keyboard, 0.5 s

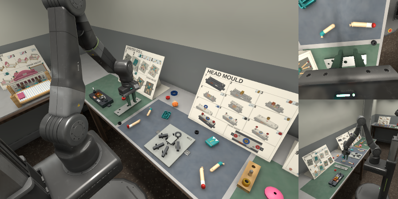R -165 577 751, 0 100 1, -73 1 -69, 28. Base. Camera 687, -7 60 79, 99 11 0

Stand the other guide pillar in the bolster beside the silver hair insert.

> d106 s90
